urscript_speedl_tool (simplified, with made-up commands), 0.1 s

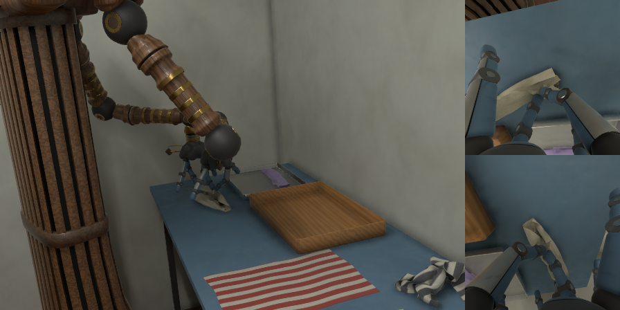R -116 626 1829, -10 98 15, -79 -17 59, 0, tips 0 -2 174, 146 0 157, 0 16 179, -146 0 158. L -204 637 1969, 0 100 0, -79 0 61, 0, tips 0 8 180, 123 0 175, 0 -10 182, -116 0 177. Base. Camera 725, -2 26 97, 100 8 0

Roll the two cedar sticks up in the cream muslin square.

right: speedl(in_tool([0.000, 0.000, 0.000, 0.00, 0.00, 0.00]), a=5)
right: rq_move(255)
right: set_thumb([0.000, 0.000, 0.000])
right: set_index([0.000, 0.000, 0.000])
right: set_middle([0.000, 0.000, 0.000])
right: set_ring([0.000, 0.000, 0.000])
left: speedl(in_tool([0.000, 0.000, 0.000, 0.00, 0.00, 0.00]), a=5)
left: rq_move(254)
left: set_thumb([0.000, 0.000, 0.000])
left: set_index([0.000, 0.000, 0.000])
left: set_middle([0.000, 0.000, 0.000])
left: set_ring([0.000, 0.000, 0.000])
set_base([0.000, 0.000, 0.00])
